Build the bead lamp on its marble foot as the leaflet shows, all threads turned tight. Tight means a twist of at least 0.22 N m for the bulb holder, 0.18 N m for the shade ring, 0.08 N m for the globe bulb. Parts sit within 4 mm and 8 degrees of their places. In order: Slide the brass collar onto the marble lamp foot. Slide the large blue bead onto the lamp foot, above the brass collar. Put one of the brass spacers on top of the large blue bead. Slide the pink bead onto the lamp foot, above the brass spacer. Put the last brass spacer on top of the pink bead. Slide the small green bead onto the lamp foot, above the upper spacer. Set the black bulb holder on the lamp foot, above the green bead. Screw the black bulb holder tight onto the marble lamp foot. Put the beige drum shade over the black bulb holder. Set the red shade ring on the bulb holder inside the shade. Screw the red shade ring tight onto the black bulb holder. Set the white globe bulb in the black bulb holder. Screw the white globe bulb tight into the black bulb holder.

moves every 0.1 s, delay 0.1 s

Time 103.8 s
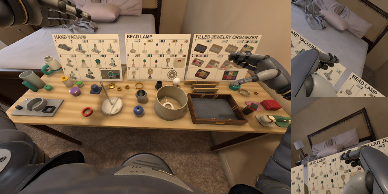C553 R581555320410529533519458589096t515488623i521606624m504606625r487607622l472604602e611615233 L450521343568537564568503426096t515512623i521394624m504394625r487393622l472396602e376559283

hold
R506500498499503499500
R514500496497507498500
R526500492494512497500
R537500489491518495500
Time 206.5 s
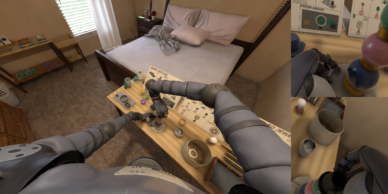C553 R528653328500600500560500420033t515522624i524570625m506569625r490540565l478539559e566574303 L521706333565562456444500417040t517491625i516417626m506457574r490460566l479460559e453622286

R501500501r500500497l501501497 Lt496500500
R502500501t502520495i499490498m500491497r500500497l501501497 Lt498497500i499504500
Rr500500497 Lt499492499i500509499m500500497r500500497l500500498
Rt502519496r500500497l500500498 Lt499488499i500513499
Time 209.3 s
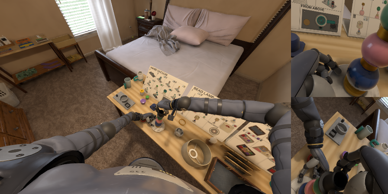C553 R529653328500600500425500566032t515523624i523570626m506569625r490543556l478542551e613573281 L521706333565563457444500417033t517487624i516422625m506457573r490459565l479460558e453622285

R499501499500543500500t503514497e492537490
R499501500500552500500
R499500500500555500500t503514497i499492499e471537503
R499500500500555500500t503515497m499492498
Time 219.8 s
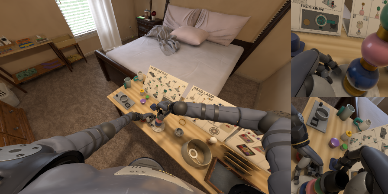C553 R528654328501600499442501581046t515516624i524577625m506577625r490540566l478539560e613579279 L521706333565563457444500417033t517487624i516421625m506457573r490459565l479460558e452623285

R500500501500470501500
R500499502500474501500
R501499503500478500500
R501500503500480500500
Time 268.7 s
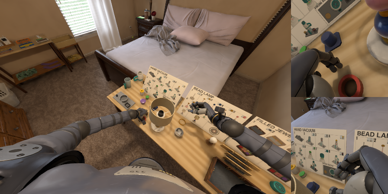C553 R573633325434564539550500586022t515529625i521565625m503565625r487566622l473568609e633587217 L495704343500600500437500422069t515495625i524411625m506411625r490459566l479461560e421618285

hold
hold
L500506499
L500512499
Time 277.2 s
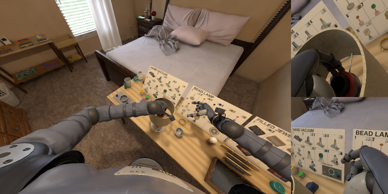C553 R573634324434564539552500586057t515497624i515596625m506544574r490540567l479539560e632589216 L529655329500600500438500421049t515487624i524424625m506423625r490457556l478458551e433609300

R483533486496509499500t501504500r500501499 L500502500500545500500
R482535483496509499500t500503500e473535485 L500502500499545500500
R483533483496509498500t501507500i501494500m500500499e473530486 L500502500499542500500
R483532484496508498500t500501500i501498500m500499500e471529485 L500502500500540500500
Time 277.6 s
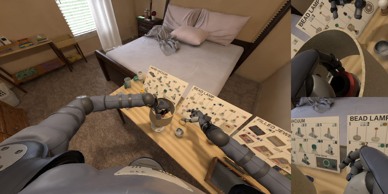C553 R567647318440568543561503579041t515508625i515585625m506544574r490540566l479539559e623603211 L530654328500600500405500470049t515487624i524424625m506423625r490457556l478458551e428597308

R481531485496507499500i500501500m500500501e468529485 L500502500500540500500
R480531486497507498500m500500501e465527485 L500501500499540500500
R476534488499507497500e458528485 L500502500499544500500
R471537491501508497500e449530485 L500502500499549500500
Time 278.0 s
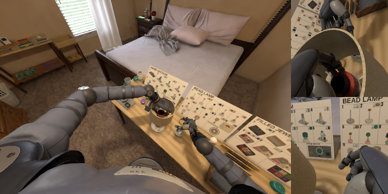C553 R559661312447571546570506571039t515509625i515584625m506543575r490541566l479539559e609615204 L529655328499600501404499529049t516487624i524424625m506423625r490457556l478458551e434590314

R470541496502509498500 L500502499499552500500
R472543502502510498500 L500502499499552500500
R475544507502511498500e439522502 L500502499499552500500
R478545510501512499500e447517513 L500502499500553500500
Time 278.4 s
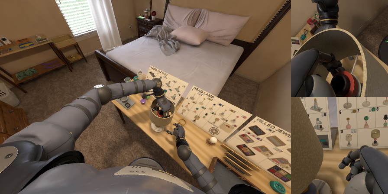C553 R547679310456572554579502561040t515509625i515584625m506543575r490541566l479539559e585627199 L529655328500600500449500586049t516487624i524424625m506423625r490457556l478458551e453588315

R480543509501512500500e460513521 L500502499500553500500
R481540507500511500500e466510523 L500501499500552501500
R484530507500508499500 L500501499500545501500
R488518510 L500501499500536501500t499485499i498507499m500506500
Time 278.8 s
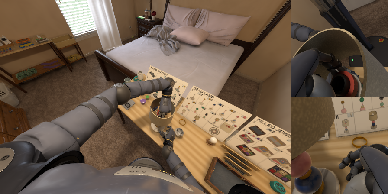C553 R538697314467571562588500547040t515509625i515584625m506543575r490541566l479539559e565633207 L528655328501600500524500597049t516487624i524424625m506423625r490457556l478458551e475583312

R491510513499501500500 L500501499500522501500t499493500i499503500m500503500
R493508515 L501501499500509501500t499500500i500499500m500499500
R495508511 Lt500501500i501498500m500498500
R498507506 Lt500503500i500497500m500497500
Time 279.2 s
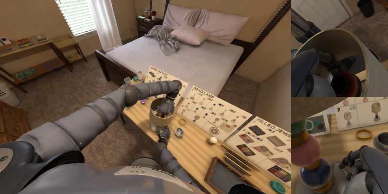C553 R533704319469572563590500544040t515509625i515584625m506543575r490541566l479539559e558635214 L528655328500600500555500583051t517488625i524423626m506422625r490457556l478458551e483582309

R500506502 L500501499500492500500t500504500i500496500m500496500
R500506500 L501500498500479500500t499506500i500491500m500493500r500501502l500501501
L501500499500464500500t499503500i500493500m500494500r500502506l501502505e476503510
R499505499t499501500 L500500500500453500500m500496500r500502504l500502504
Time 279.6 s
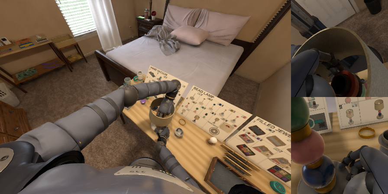C553 R532706321469572563590500544040t516508625i515584625m506543575r490541566l479539559e557635217 L529655327500600500543500590060t516493625i524418626m506417625r490457556l478458551e480583310

Rt498501500 L500500502500447499500t499499500i499499500r500503504l501502504
L501500502500445499500r500502504l501502503
Rt497501499 L500499501500445499500l501501503e439511506
L501499501500445499500
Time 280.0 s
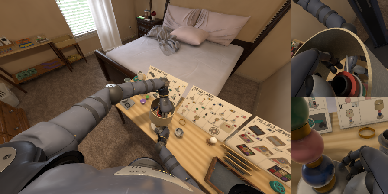C553 R533706321469572563590500544040t517509625i516585625m506543575r490541566l479539559e557635217 L529655327499600501470499595065t515494625i524413626m506414625r490460562l479461556e461588315

Ri498499500 L501500501499448499500r500500502l500500501
Rt496501500 L501500501500452499500l500500501e456503496
Ri498498500 L500500502500455499500r500499501
L500500501500458499500r500499501l500499501
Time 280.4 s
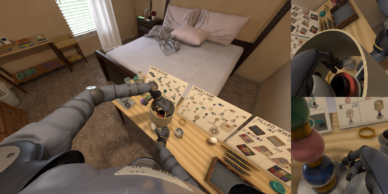C553 R533706321470571563590500544040t516509624i515585625m506543575r490541566l479539559e557635218 L530655328499600500412499547065t515493625i524413626m506414625r490461565l479462558e439590315

L500500501500461499500e479504494
Rt496501500 L501500501500462499500
L500500501500462500500
Ri499497500 L500500501500462500500
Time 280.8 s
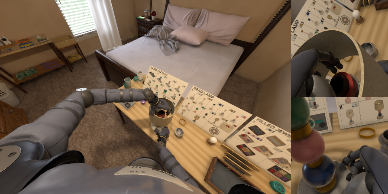C553 R533706321469571563590500544040t516509624i515585625m506543575r490541566l479539559e557635218 L530655328500600500401500488065t515493625i524413626m506414625r490460566l479461559e429592312

Rt496501501 L500501502500457500500
L500501502500450500500
L500500502501446500500
Rt495501500 L500500502501445501500
